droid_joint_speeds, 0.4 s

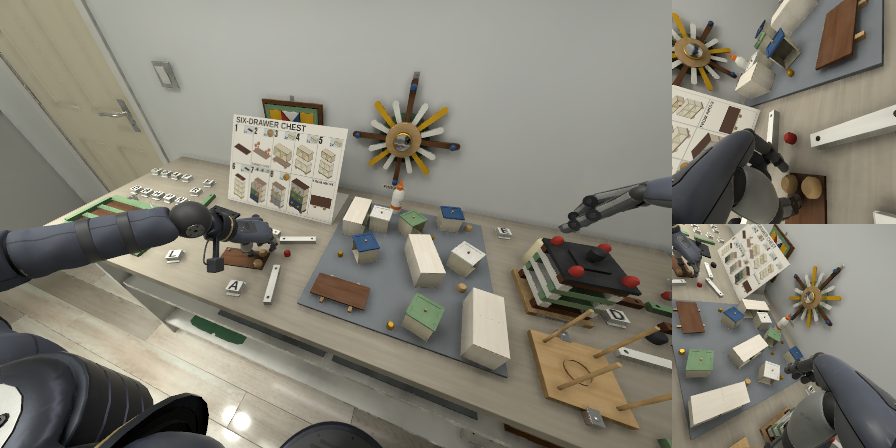R joints 131 74 -96 121 108 -76 16, 420 -250 281, 0 0 -100, 82 58 0, 96, tips 15 -12 123, 21 106 124, 4 106 125, -13 107 122, -28 104 102. L joints 91 90 -104 123 74 -38 -12, 458 357 22, 21 18 -96, -71 70 -3, 19, tips 15 -24 125, 15 -70 126, 7 -45 65, -10 -42 58, -22 -41 52. Torso joints 618. Base. Head 19 42. Camera 129 27 497, 71 24 -66, 33 -95 0

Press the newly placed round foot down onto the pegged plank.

[0.00, 0.00, 0.00, 0.00, 0.00, 0.00, 0.00, 0.00, 0.000, 0.000, 0.000, 0.000, 0.000, 0.000, 0.000, 0.000, 0.000, 0.000, 0.000, 0.000, 0.000, 0.000, 0.000, 0.01, 0.01, 0.01, 0.01, 0.02, -0.02, -0.01, 0.81, -0.001, -0.005, 0.000, 0.000, 0.004, -0.002, -0.002, 0.002, 0.010, 0.000, -0.002, 0.008, 0.001, 0.001, 0.014, 0.000, 0.000, 0.000, 0.000, 0.00, 0.00]
